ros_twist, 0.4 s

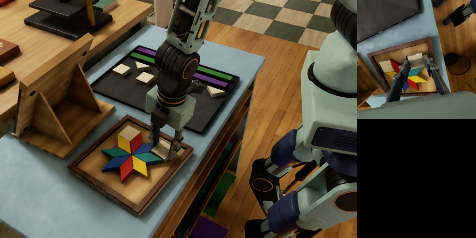R 420 144 52, 14 -5 -99, -93 35 -15, 44. Base. Camera 253 678 689, 17 -70 -70, -97 -23 0

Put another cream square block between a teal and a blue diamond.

twist: {linear: {x: 0.007, y: 0.003, z: -0.010}, angular: {x: 0.00, y: 0.00, z: 0.00}}
gripper: {position: 0.040}
cmd_vel: {linear: {x: 0.000, y: 0.000}, angular: {z: 0.000}}
